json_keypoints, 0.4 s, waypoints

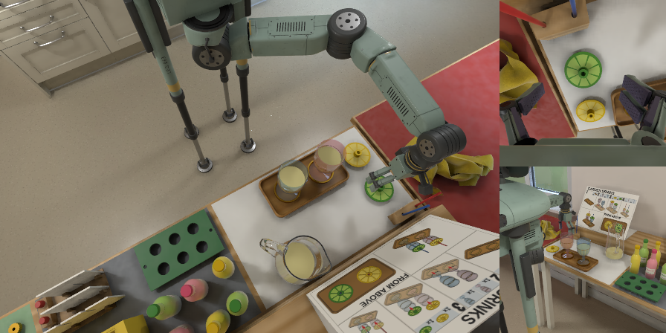R 767 320 92, 0 0 -100, -20 -98 0, 120. Base. Camera 841 -172 905, -34 15 -93, 44 90 -1
{"arm": {"points": [766.9, 319.9, 212.0, 780.6, 388.5, 92.1, 753.1, 251.6, 91.9]}, "base": [0.0, 0.0, 0.000]}

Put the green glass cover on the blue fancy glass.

{"arm": {"points": [766.9, 319.9, 193.9, 776.8, 368.8, 74.0, 757.1, 271.1, 73.9]}, "base": [-0.1, 0.2, 0.000]}
